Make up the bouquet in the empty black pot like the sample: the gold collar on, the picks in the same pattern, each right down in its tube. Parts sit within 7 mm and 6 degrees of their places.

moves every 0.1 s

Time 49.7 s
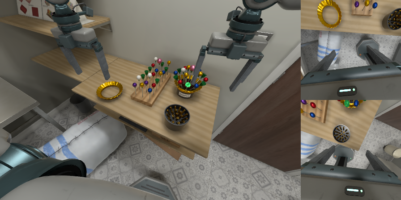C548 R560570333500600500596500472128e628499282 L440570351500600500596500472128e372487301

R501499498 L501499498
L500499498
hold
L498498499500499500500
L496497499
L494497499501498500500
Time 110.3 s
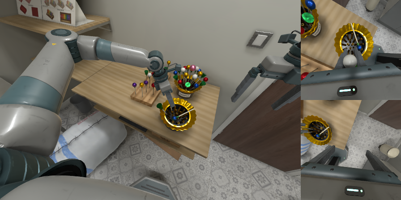C548 R599581320500600500596500471128e653515254 L532621352538592488509483402029e422543358

hold
hold
hold
hold
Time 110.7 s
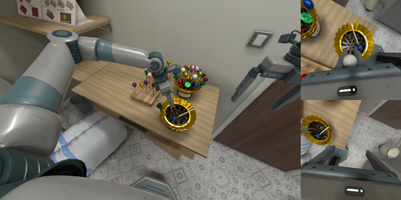C548 R599581320500600500596500471128e653515254 L532621352538592488509484402029e422543358

L501500499
L502500499500501500500
L502501499
L501503499
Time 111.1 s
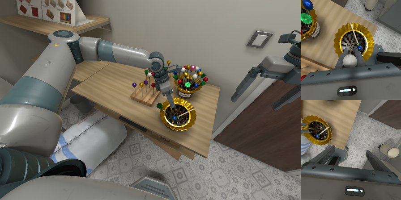C548 R599581320500600500596500471128e653515254 L532622352538592488508484402029e423543358

L501507498
L501511498
L503517497
L504521496
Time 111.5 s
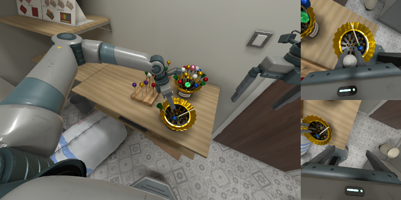C548 R599581320500600500596500471128e653515254 L533626352538592488508484402029e424545358

L504523496
L504521496
L502514497
hold
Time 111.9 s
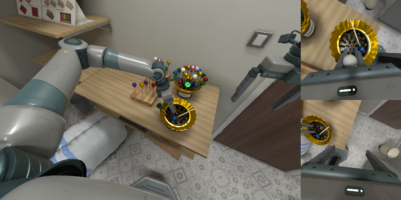C548 R599581320500600500596500471128e653515254 L535632351538592488508483402029e426550359

hold
hold
L499500499500500500511
hold
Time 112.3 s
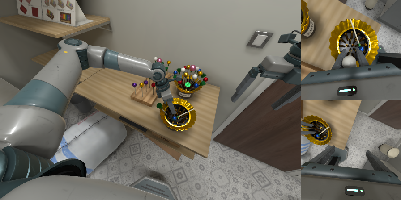C548 R599581320500600500596500471128e653515254 L535633351538592488508484402040e426550359

hold
hold
L502492501
L506481503e507489501
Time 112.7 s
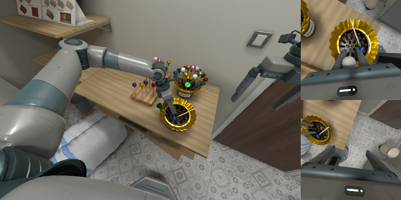C548 R599581320500600500596500471128e653515254 L535632351538592488508484402040e426550359

L512468506e510481501
Re499500502 L516458507e514477502
L517454509496499501500e517478501
L516452513490498503500
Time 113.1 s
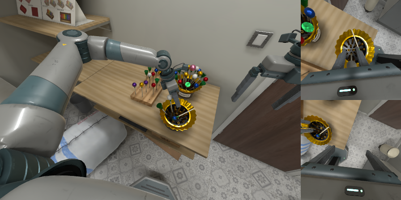C548 R599581320500600500596500471128e653515254 L540619354538592486509482402040e430543359

L508462517484497505497
L498478521481497506500
L488494524480497506497
L482507524480497506500
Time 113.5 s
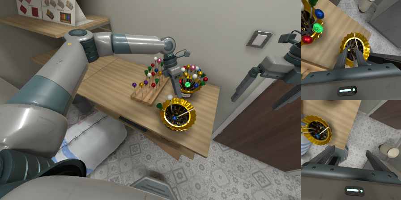C548 R599581320500600500596500471128e653515254 L540612361532589468514462409034e436543360

L479514522480497506497
L478519520480497507500
L478523518481497506497
L479527515483498506500
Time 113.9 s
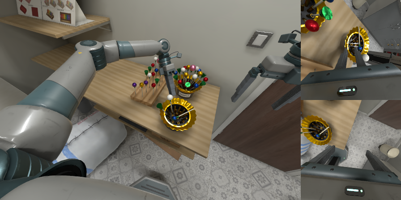C548 R599581320500600500596500471128e653515254 L533618368527582449520443420028e441552360

L483524511488498504497e519522500
L489515505493499503500
L495506501498500501497
hold
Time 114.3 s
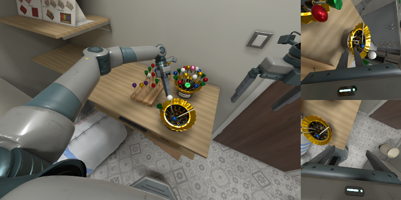C548 R599582319500600500596500471128e653515254 L530624370525577442523437426022e444558360

L499499499501500500497
L499499499
hold
L499500498
L501506494500500500500
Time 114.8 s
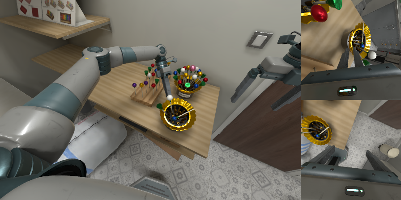C548 R599582320500600500596500471128e653515254 L530624371525578442523437425019e444558360

L503512490
L505518486
L505518486
L504513488
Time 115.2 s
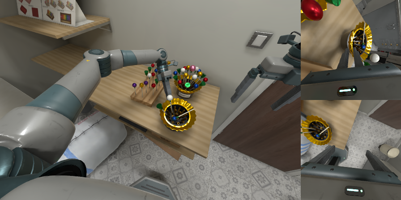C548 R599582320500600500596500471128e653515254 L532629367525578442523437425019e444561360

hold
hold
L499499499500500500497
L498499499500500500496
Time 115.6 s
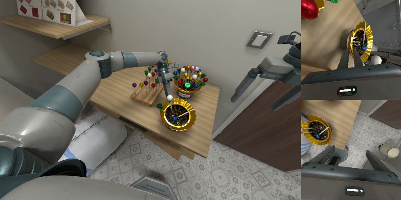C548 R599582320500600500596500471128e653515254 L532631366525578442523437426016e444562359

hold
L499499499500500500497
hold
L499499499500500500497
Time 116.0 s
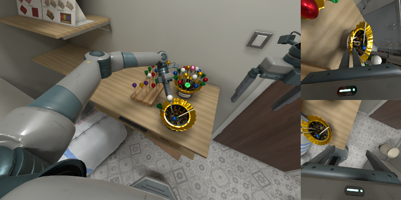C548 R599582320500600500596500471128e653515254 L532631366525578442523437426012e444562359

hold
L498499499500500500497
hold
hold
